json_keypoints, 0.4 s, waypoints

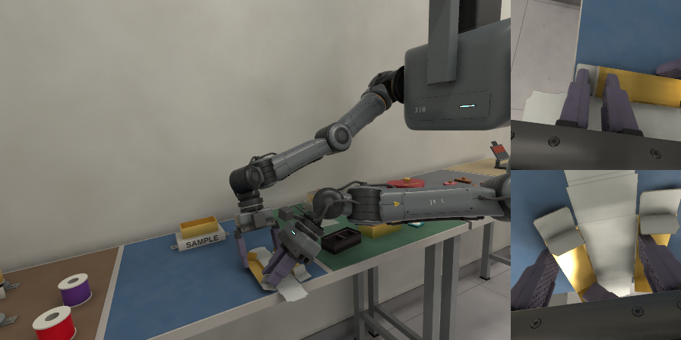R 681 -64 24, 0 34 -94, -100 1 0, 88. L 698 25 26, 72 -9 -69, -6 -100 7, 18. Base. Camera 901 519 377, -35 -92 -19, -92 38 -10
{"right": {"points": [681.1, -104.8, 136.7, 735.2, -64.6, 23.8, 627.5, -63.3, 24.0]}, "left": {"points": [611.5, 35.9, 109.0, 696.6, 6.3, 27.5, 698.8, 44.1, 24.9]}, "base": [0.0, 0.0, 0.000]}

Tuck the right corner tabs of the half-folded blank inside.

{"left": {"points": [615.3, 31.7, 128.4, 688.9, 6.0, 35.1, 689.6, 44.0, 33.0]}, "base": [-0.1, 0.1, 0.000]}
